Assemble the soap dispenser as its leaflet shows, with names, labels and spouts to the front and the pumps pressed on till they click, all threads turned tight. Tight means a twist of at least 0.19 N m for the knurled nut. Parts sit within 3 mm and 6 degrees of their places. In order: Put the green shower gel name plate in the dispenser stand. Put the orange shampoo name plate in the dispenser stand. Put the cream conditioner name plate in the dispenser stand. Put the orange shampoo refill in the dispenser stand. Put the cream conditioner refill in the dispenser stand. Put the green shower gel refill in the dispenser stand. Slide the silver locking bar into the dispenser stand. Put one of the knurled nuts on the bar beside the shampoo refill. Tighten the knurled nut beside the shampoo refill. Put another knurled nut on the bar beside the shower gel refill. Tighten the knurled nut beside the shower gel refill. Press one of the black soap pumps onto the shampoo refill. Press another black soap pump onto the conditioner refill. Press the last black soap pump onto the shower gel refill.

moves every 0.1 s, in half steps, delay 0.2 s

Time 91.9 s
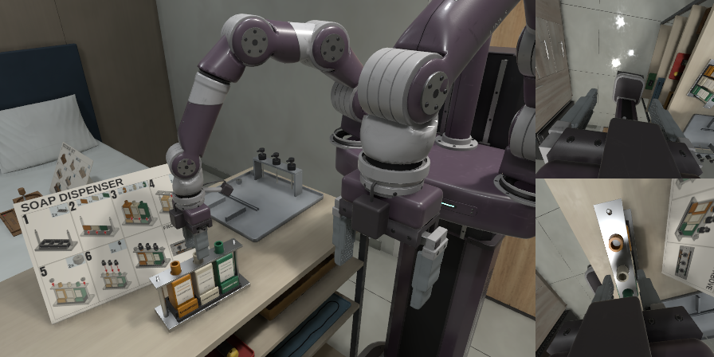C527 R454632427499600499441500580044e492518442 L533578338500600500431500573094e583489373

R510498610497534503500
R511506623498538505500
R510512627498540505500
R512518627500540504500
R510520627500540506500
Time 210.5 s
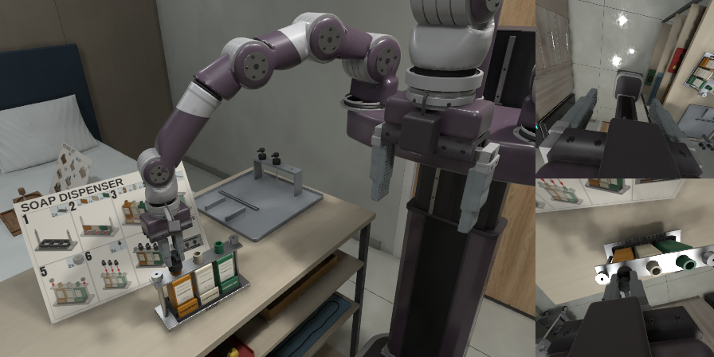C527 R443633415499600500579501561020e490530439 L544558344500600500429500570094e593469381

hold
R502494499
R502496499500500500514
hold
hold
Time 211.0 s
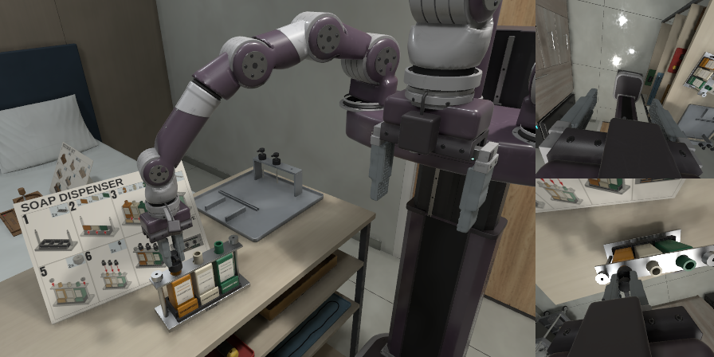C527 R443633415500600500579501561020e490530439 L544558345500600500429500570094e594468381

hold
hold
hold
hold
hold
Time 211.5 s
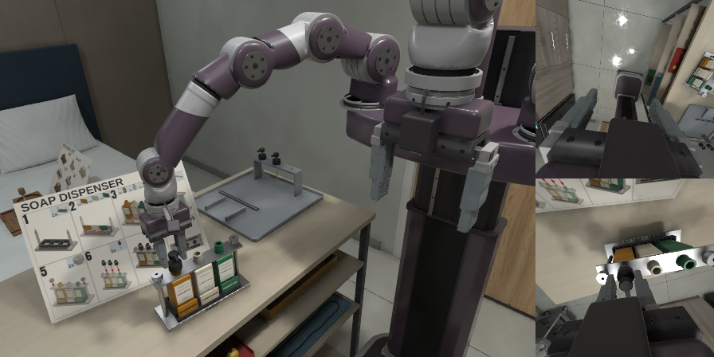C527 R443632415500600500579501561034e490530439 L544558345500600500429500570094e594468381

R503472501
R503448503500500500508
R510440516500504500500
R517450534500508500500
R527468565500516500500
R539486592502524499500
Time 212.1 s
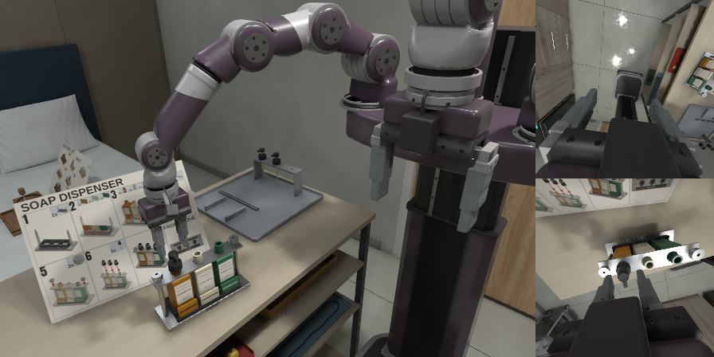C527 R444622418499600499581501559042e492519441 L544558344500600500429500570094e594468381

R549496614501530497500
R551500626501532497500
R553500630502534499500
R554500629502534499500
R554500629502534499500
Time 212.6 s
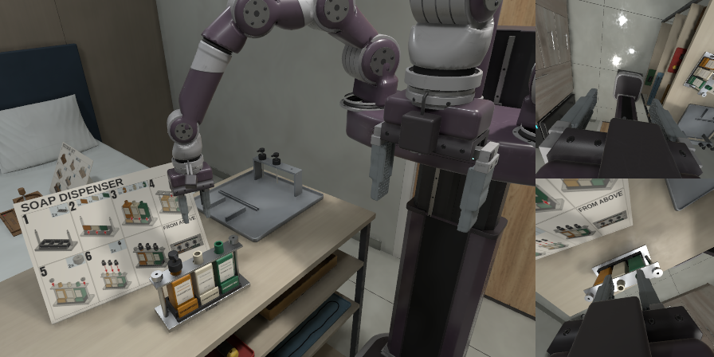C527 R455621448499600499593501536042e494506457 L544558345500600500429500570094e594468381

R554500629502534499500
R554500627502534499500
R554500627502534499500
R554500629502534499500
R554500629501534497500
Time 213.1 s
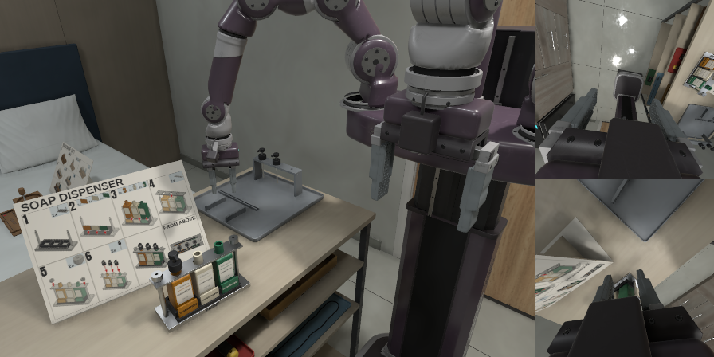C527 R468621481499600499600501506042e498501479 L544558345500600500429500570094e593468381

R554500627501534497500
R554502629502534499500
R554502629504534499500
R554502629504534499500
R553500630502534499500
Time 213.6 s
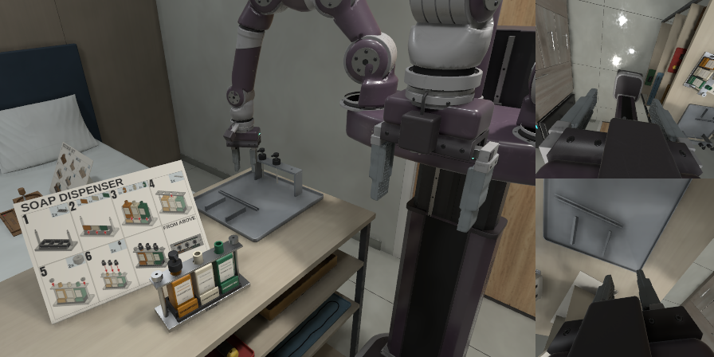C527 R480622512499600499598501478042e504501498 L544558345500600500429500570094e593468381

R553500630502534499500
R554500629504536499500
R552502628504534499500
R551502624502532499500
R548502617502530499500
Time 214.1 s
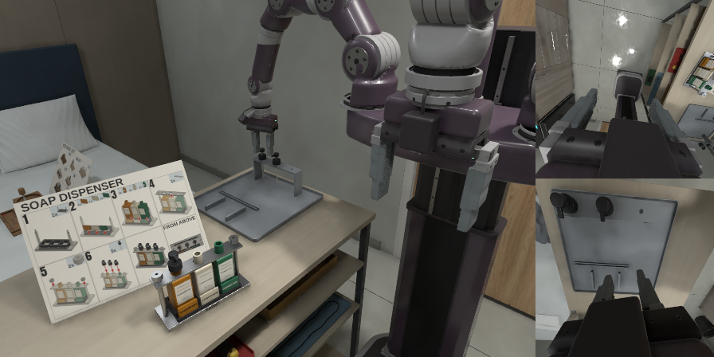C527 R494622549499600500585500447042e517505523 L544558345500600500429500570094e593469381

R540508594504524499500
R529518568504518499500
R517530541502512499500
R509534518
R504522505
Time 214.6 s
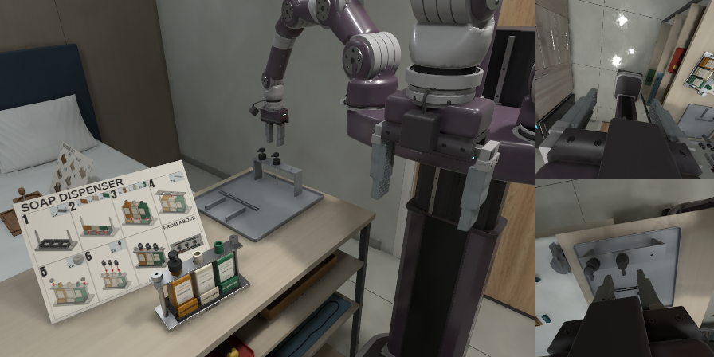C527 R503626571500600500573500431042e524514534 L545558345500600500429500570094e593468381

hold
hold
hold
hold
hold
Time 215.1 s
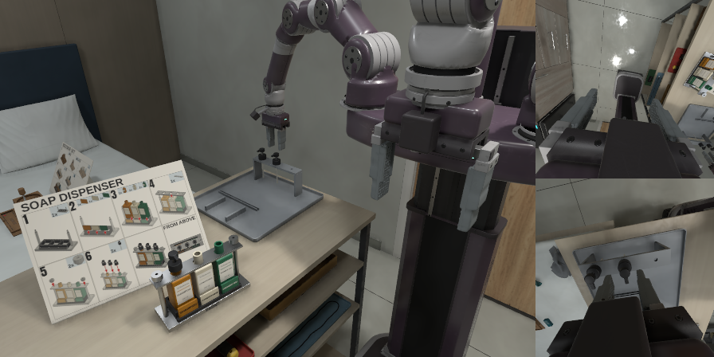C527 R503629572500600500572500431042e524517535 L545558345500600500429500570094e593468381

hold
R499498498
hold
R501498497
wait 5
R501518497
R501536497
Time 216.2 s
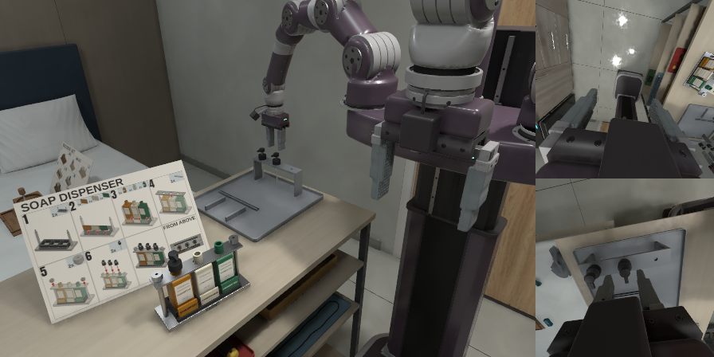C527 R503630572500600500572500431042e524517535 L545558345500600500429500570094e593468381

R501544497
R500540500
R501530497
R503518497
R502508499
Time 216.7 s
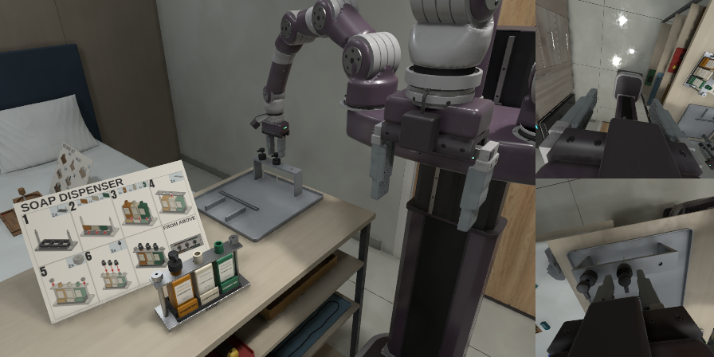C527 R502639571500600500572500431042e523526536 L544558345500600500429500570094e593468381

R502502499
hold
R502498499501500502460
R502498499500500500460
R502496499500500500476
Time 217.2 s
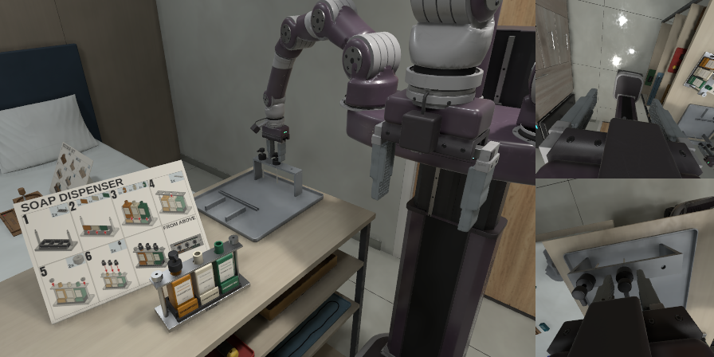C527 R502641571500600500572500431039e523527537 L545558345500600500429500570094e593468381

hold
hold
hold
R501472497
R502446499
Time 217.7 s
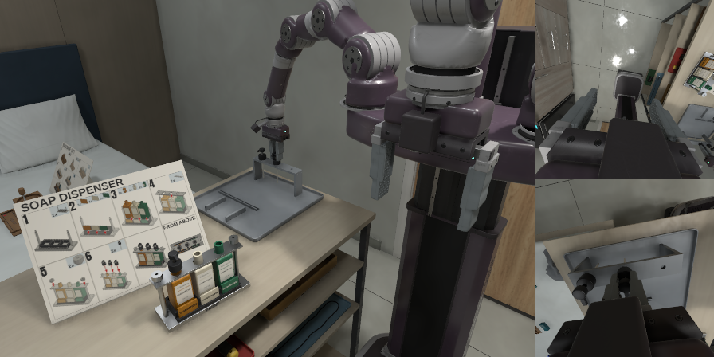C527 R503641571500600500572500431020e523527537 L545558345500600500429500570094e593468381

R502424499
R501414497
R501410496
R499414490499498498500
R492432471499492498500
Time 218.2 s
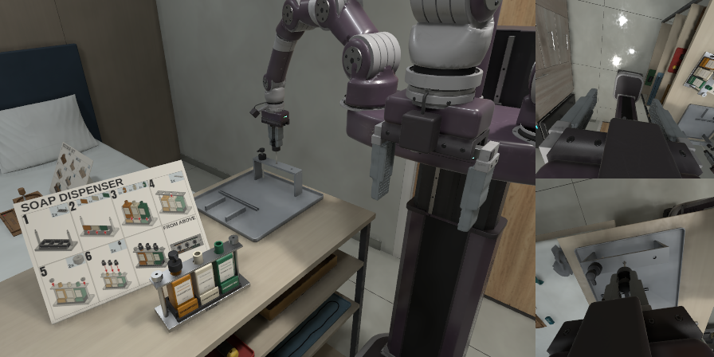C527 R502625571499600501572501431020e524514534 L545558345500600500429500570094e593468381

R483454447497486499500
R474472414498476501500
R464482387498468501500
R461486374500466500500
R460486370497464499500
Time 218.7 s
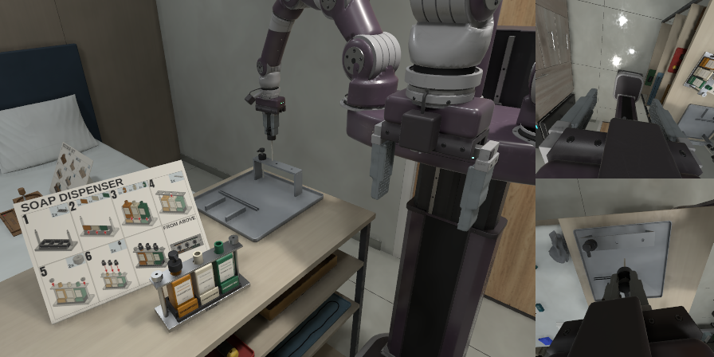C527 R497611554499600501583501444020e522497521 L545558345500600499428500570094e593468381

R460486370497464499500
R461486372498464501500
R460486370496464501500
R460486370496464501500
R460488370497464499500
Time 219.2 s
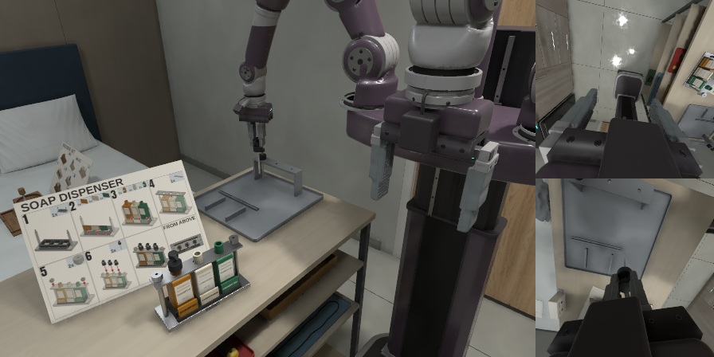C527 R486608520500600502596501473020e514490502 L544558345500600500429500570094e593468381

R461488372497464499500
R460486370496462501500
R460486370496462501500
R460486370496464501500
R461486372496464501500
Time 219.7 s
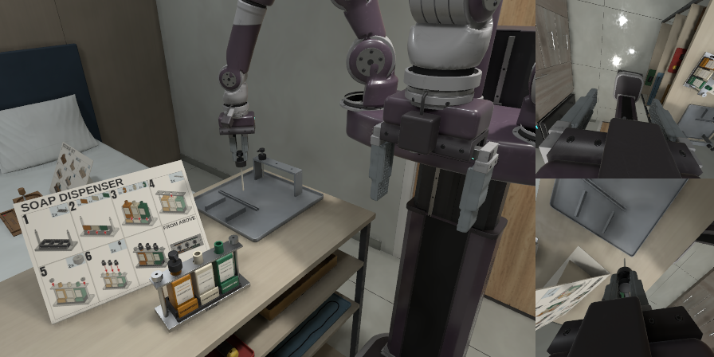C527 R474605486500600501600500506020e508487480 L544558345500600500429500570094e593468381

R461486372498464501500
R460488370498464501500
R458486371496464501500
R458486371496464499500
R462488376498466501500
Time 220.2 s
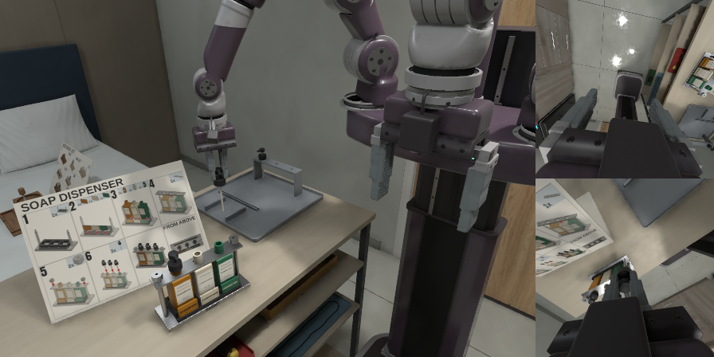C527 R465602456500600501594500535020e505488464 L544558345500600500429500570094e593468381

R466490387498468501500
R472500410498474501500
R481512435498482501500
R489524464498488501500
R497530484
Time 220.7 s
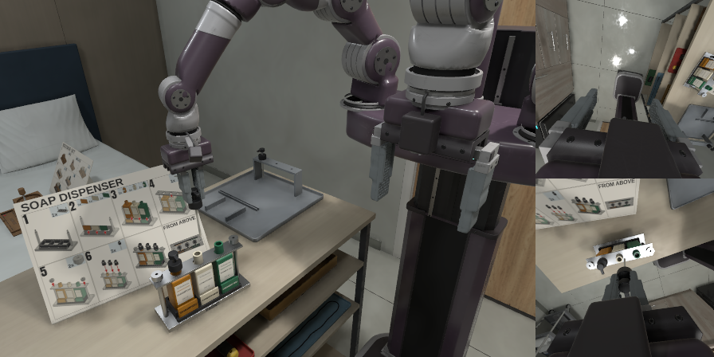C527 R455601426500600501580499560020e501496446 L544558344500600500429500570094e594468381

R501520496
hold
hold
hold
hold
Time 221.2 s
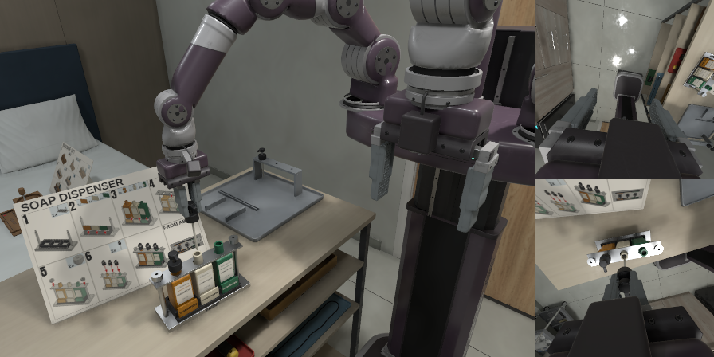C527 R454606424500600500579500562020e500500445 L544558345500600500429500570094e594468381

hold
R503498501
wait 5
R503512501
R501528502
R501542502
R503550501
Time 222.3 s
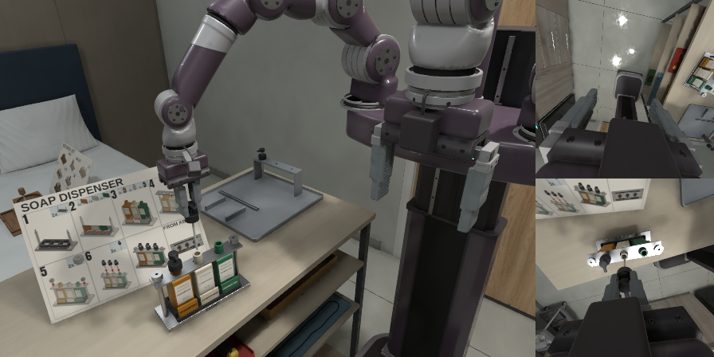C527 R454607424500600500579500562020e499501445 L544558345500600500429500570094e594468381

R504560501499500503500
R503564501
R503556501
R502540499
R504526501
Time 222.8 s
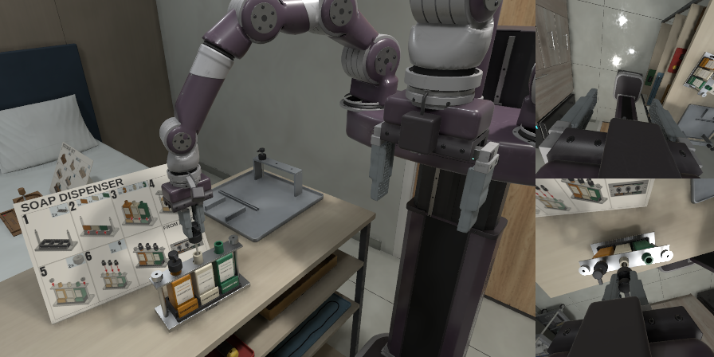C527 R454622424500600500579500562020e495511443 L544558345500600500429500570094e594468381

R503520501
R503516501
R503514501
R502506499
hold
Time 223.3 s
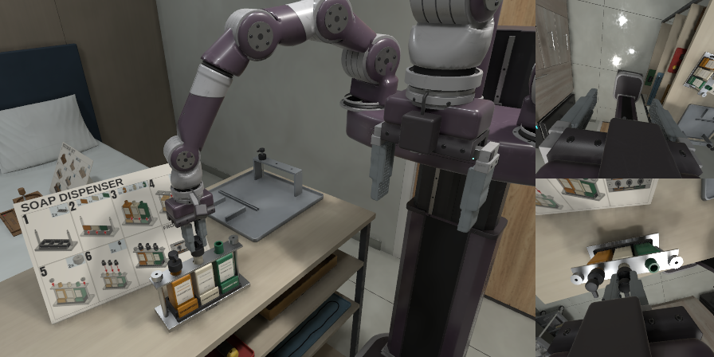C527 R454630424500600500579501562020e493518442 L544558345500600500429500570094e594468381

hold
hold
R504504501
R503510501
R503512501
R504512501
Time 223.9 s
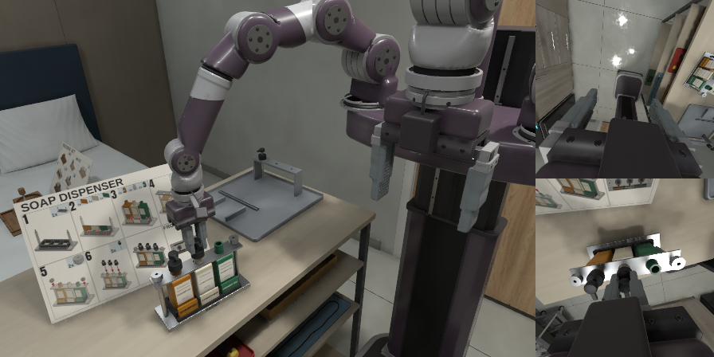C527 R454632424499600500579501562020e493520442 L544558345500600500429500570094e594468381

R504514501
R504518501
hold
R504518501
hold
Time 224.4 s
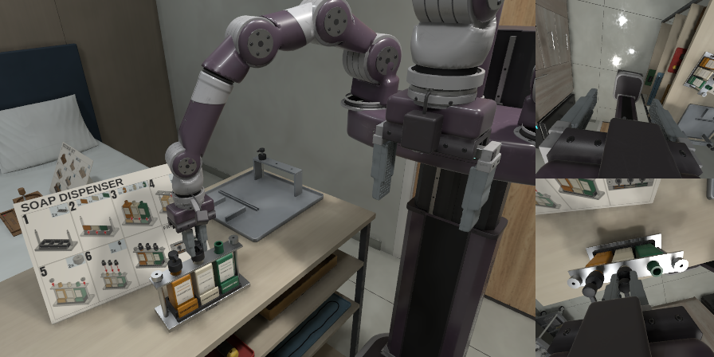C527 R454633424499600500579501562020e493521442 L545558345500600500429500570094e593468381

hold
R504510501
R504504501
R504498501
R504492501
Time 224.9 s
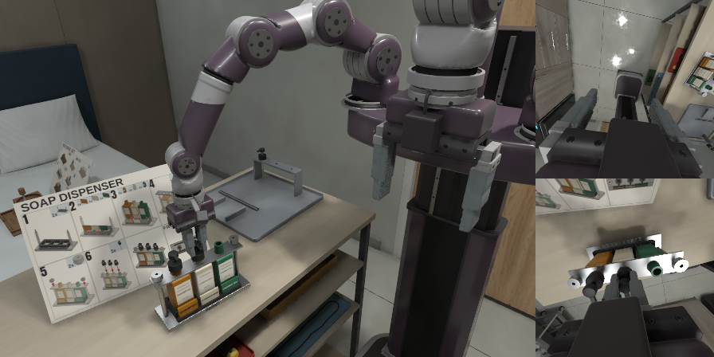C527 R454633424499600500579501562020e493521442 L545558345500600500429500570094e593469381

hold
hold
hold
hold
R504494501
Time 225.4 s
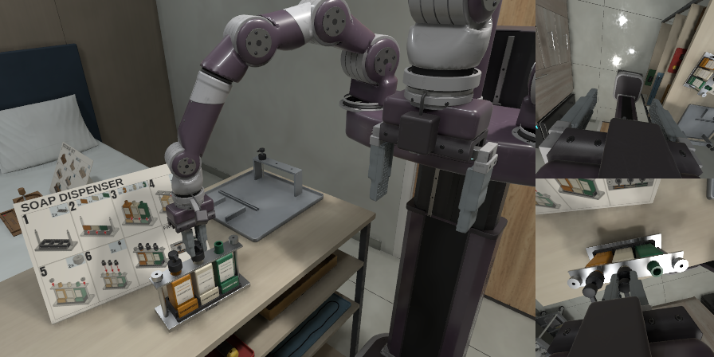C527 R454633424499600500579501562020e493520442 L544558345500600500429500570094e594468381

R504498501500500500514
hold
hold
hold
hold
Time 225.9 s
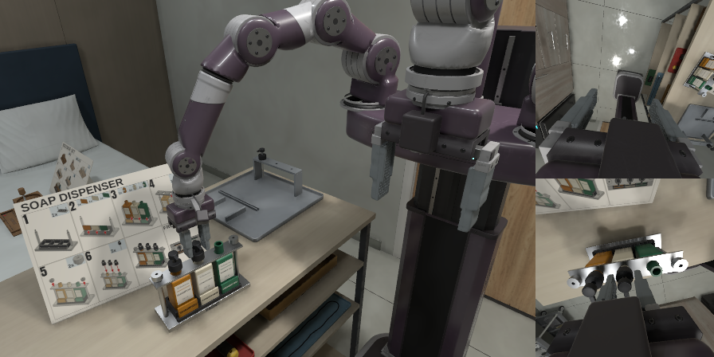C527 R454633424499600500579501562034e493520442 L545558345500600500429500570094e594468381

hold
hold
hold
R504472501
R503448503500500500508
R505440513500504500500
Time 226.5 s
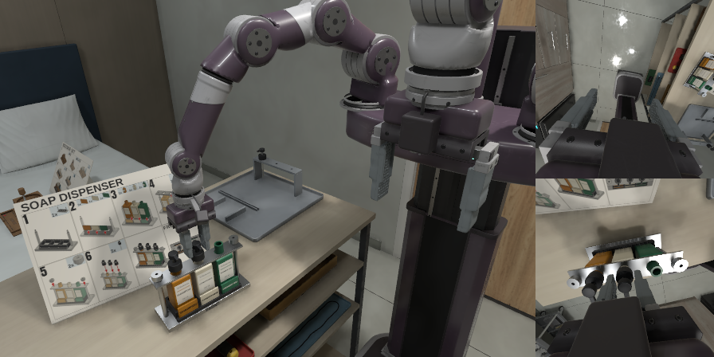C527 R454633424499600500579501562034e493519442 L544558345500600500429500570094e594468381

R511450532501508497500
R518468564501516497500
R523486594500524500500
R526496616500530500500
R531500629502532499500
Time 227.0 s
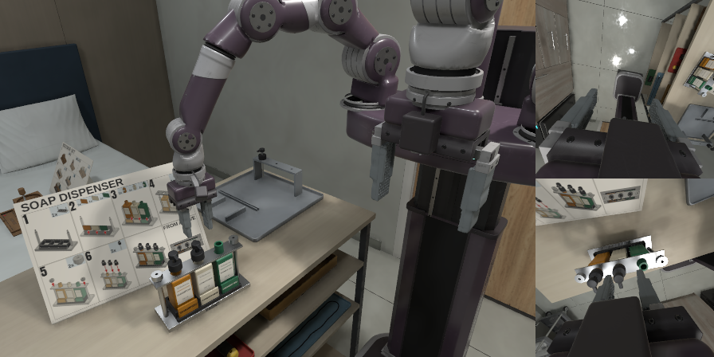C527 R456621431500600500582501557042e495509447 L545558344500600500429500570094e594468381

R532500633502534499500
R532500631502534499500
R532500633502534499500
R532500633502534499500
R534500632502534499500
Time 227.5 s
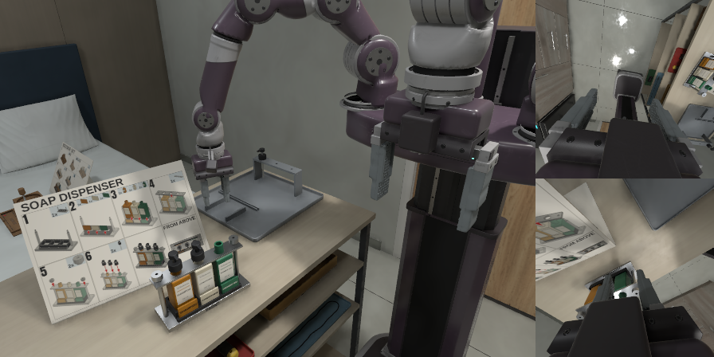C527 R463621464499600499595501531042e496503467 L544558345500600500429500570094e593468381

R532498633502534499500
R532498633502536499500
R532500633502536499500
R532500633502534499500
R531500633504534501500
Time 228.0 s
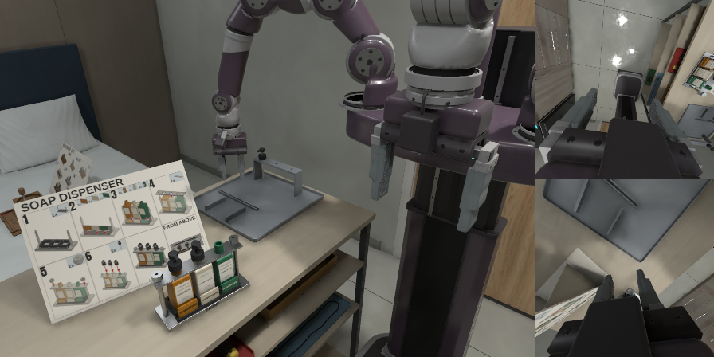C527 R471622502500600499600500496042e501502496 L544558345500600500429500570094e593468381

R532500633504534499500
R530500634502534499500
R531500633502534499500
R531500635504534501500
R531500635504534501500
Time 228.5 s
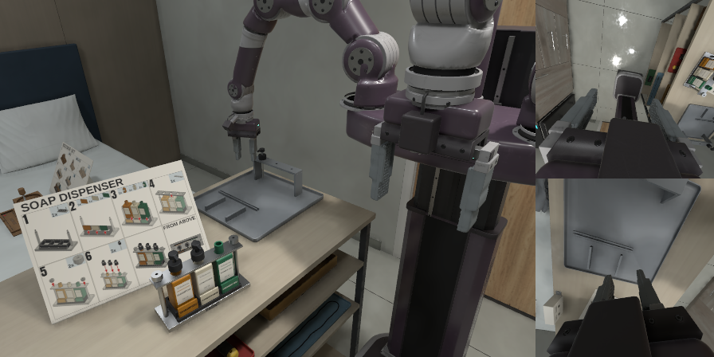C527 R478622534500600499595500469042e507505513 L544558345500600500429500570094e593469381

R532500633502534499500
R530500627502532499500
R527502618504530499500
R523510594504524501500
R518520568503518501500
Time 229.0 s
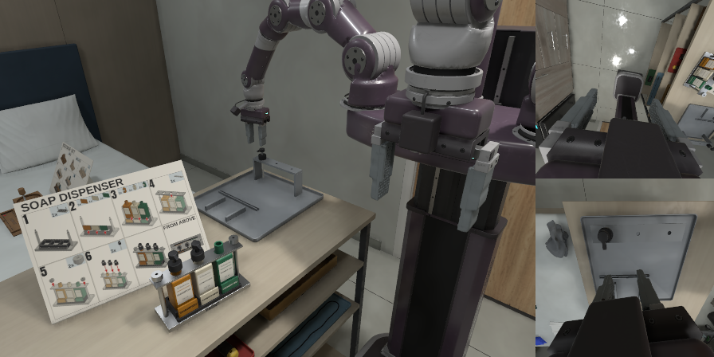C527 R486622568500600499581500442042e516516530 L545558345500600500429500570094e593469381

R512528538502512499500
R504532518
R502522506
hold
hold
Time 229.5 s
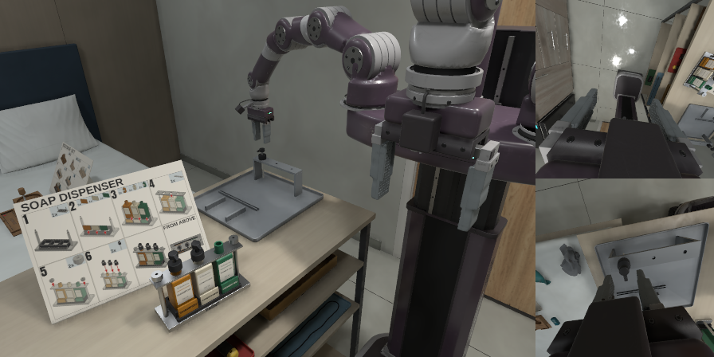C527 R489629584500600500572500430042e519530538 L545558345500600500429500570094e593468381

hold
hold
hold
R499498498
hold
R501498497
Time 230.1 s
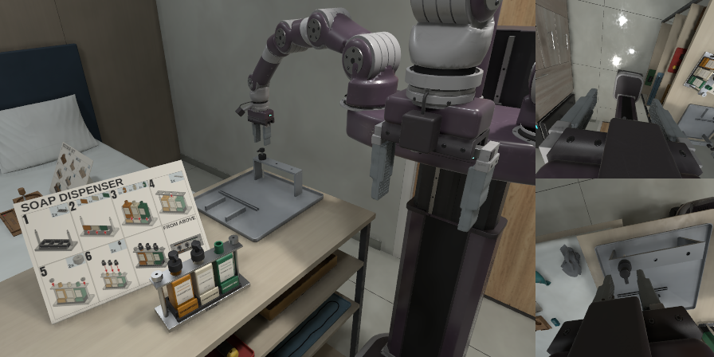C527 R489629584500600501572500431042e519530538 L545558345500600500429500570094e593468381

hold
hold
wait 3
R501516497
R501534496
R501544496
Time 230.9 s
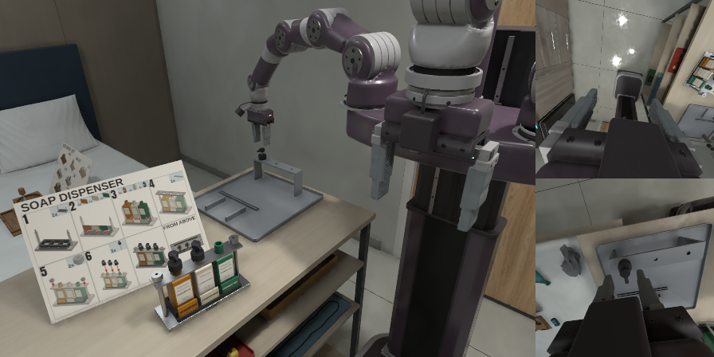C527 R489631584500600500572500431042e519531538 L545558345500600500429500570094e593468381

R501540497501500502500
R502530499
R502520499
hold
hold
